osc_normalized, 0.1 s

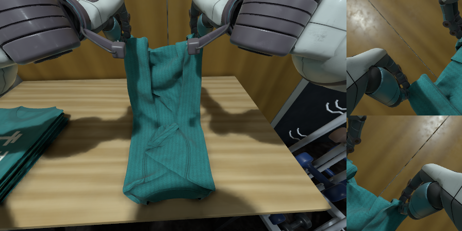R 708 -100 318, 71 -1 -70, 69 20 70, 0, tips 22 52 153, 30 73 154, 6 65 156. L 707 116 314, 71 0 -71, -69 21 -69, 0, tips 22 -51 152, 30 -70 155, 6 -67 153. Base. Head -3 44. Camera 260 -4 431, 72 -4 -70, -5 -100 0

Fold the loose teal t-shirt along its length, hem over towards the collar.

[0.023, -0.002, 0.001, 0.000, 0.000, 0.000, 1.00, 0.000, 0.000, 0.000, 0.000, 0.000, 0.000, 0.000, 0.000, 0.000, 0.021, 0.002, 0.000, 0.000, 0.000, 0.000, 1.00, 0.000, 0.000, 0.000, 0.000, 0.000, 0.000, 0.000, 0.000, 0.000, -0.020, 0.000, 0.000, 0.000, 0.000]
